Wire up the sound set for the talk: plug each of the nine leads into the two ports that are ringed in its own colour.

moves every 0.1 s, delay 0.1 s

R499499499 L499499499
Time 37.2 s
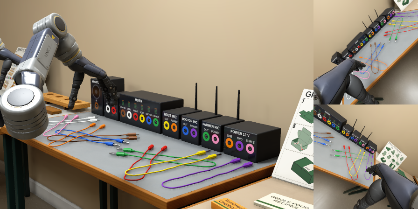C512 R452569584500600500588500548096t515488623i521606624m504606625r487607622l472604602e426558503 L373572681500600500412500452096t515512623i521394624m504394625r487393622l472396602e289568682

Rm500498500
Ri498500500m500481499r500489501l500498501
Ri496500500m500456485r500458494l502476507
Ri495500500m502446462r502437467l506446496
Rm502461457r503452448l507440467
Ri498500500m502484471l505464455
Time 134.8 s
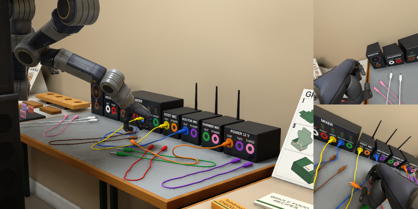C512 R480614675490598519589500545012t517528606i518566608m506543574r490540566l478539560e393539664 L393576783525597503452515414011t517472606i517434608m506457574r490460566l479461560e367579700

R499503501502499501500
R498508503503500502500
R497514506505501502500
R496519509507500503500
R496520508507500503500
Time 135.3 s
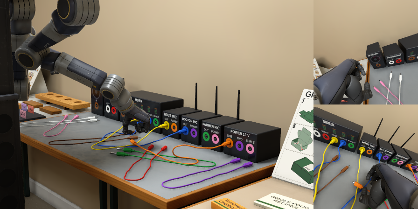C512 R479620678486595526589500546012t517528606i518566608m506543574r490540566l478539560e394543661 L393576783525597503452515413011t517472606i517434608m506457574r490460566l479461560e367579700

R497518505505500502500
R498514502
R499511500
R500507499
R500504499
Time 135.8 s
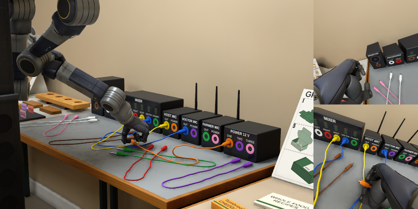C512 R478627680485594530589500546012t517528606i518566608m506543574r490540566l478539560e395547659 L393576783525597503452515414011t517472606i517434608m506457574r490460566l479461560e367579700

R500502499
hold
hold
Rt500504500i500496500
Rt500505500i500495500
Ri500495500
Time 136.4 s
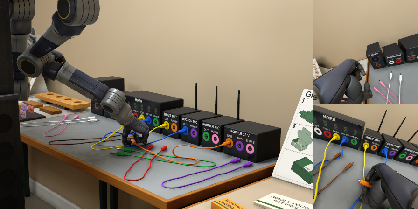C512 R478628680485594530589500546007t517531606i518563608m506543574r490540566l478539560e395548659 L393576783525597503452515413011t517472606i517434608m506457574r490460566l479461560e367579700

Ri501495500
Ri501495500
Rt501502500i501495500
Rt500503500i500495500
Rt501504497i501495497r500500499l501500499
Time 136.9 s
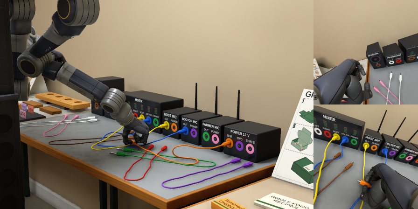C512 R478628680485594530589500546002t517534607i519558609m506543574r490540566l478539560e395548659 L393576783525597503452515413011t517472606i517434608m506457574r490460566l479461560e367579700

Rt502513491i503487490m500500497r500500497l501501498
Rt503522485i505480483l501500497
Rt503524484i505478483m500500497r500500497l501500497
R499496498t502524485i505478484m500500497r500500497
R499492498t502519489i504481488m500500497r500500497l501500498
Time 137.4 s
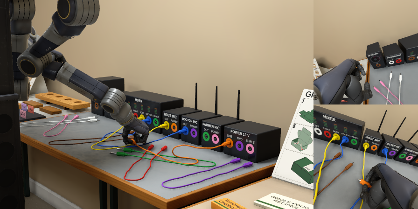C512 R478627680485594530589500546000t518535606i519557608m506544570r490540562l479539556e395547659 L393576783525597503452515413011t517472606i517434608m506457574r490460566l479461560e367579700

R500487499t501515492i503485491m500500497r500500497l500500498
R500485499t501511494i503488492m500500497l500500498
R500486499m500500497r500501497l500500498
R500490499m500500497l500501498
R500495498
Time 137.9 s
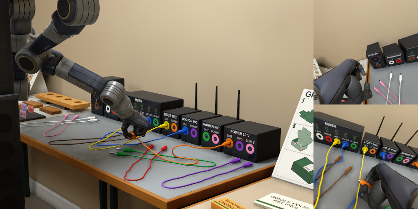C512 R478621680485594530589500546001t518534606i518557608m506544565r490541558l479540553e394544661 L393576783525597503452515413011t517472606i517434608m506457574r490460566l479461560e367579700

R500498498m500501498r500501498l500501499
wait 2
Rm500501499r499501499l500501499
R500498499500501501500
R501494499500502501500
R502491500499505501500
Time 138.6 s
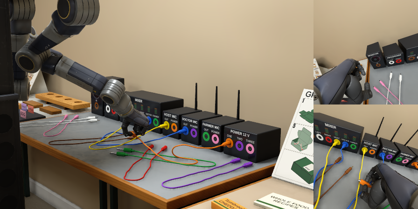C512 R478620680484594531589500545002t518534606i518557608m506545562r490542556l478541551e394543662 L393576783525597503452515413011t517472606i517434608m506457574r490460566l479461560e367579700

R504489501499510501500
R508490503498517501500
R511493504496524503500
R513496506496529504500t501513493i503486491r500501500
R515498507496531504500
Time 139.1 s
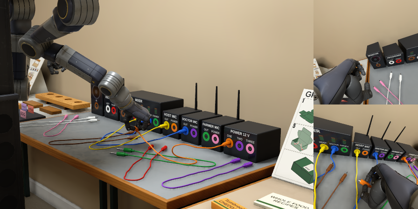C512 R482615682490595530599505516002t518534606i518557608m506545562r490542556l478541551e399525676 L393576783525597503452515413011t517472606i517434608m506457574r490460566l479461560e367579700

R515499507496531504500
R514499507497529505500
R512500505498526505500t501515491i504484489e544462521
R508500503499518503500t501511494i503487492e528479510 Le501500499
R505499502500510501500e515489504
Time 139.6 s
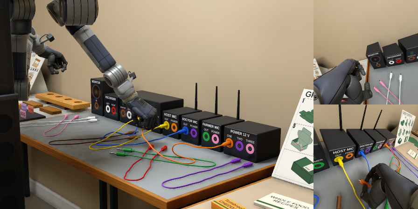C512 R490615686497596529592514463001t518534606i518557608m506545562r490543556l478541551e420503690 L393576783525597503452515413011t517472606i517434608m506457574r490460566l479461560e368578700

R502499500500506500500e509494502
R502499500500503500500t500512494e506497501
Re501500500
Re499501500
R500500498e499501500
